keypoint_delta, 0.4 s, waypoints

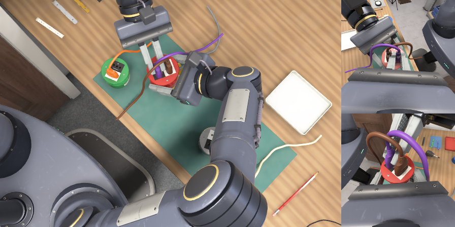R -23 852 271, -76 57 32, 39 0 92, 69. L -34 801 270, 27 69 -68, -93 1 -36, 13. Camera 1034, 0 98 20, 100 0 0

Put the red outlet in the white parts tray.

R498496502502497506492497489 L499490501510501504486501494
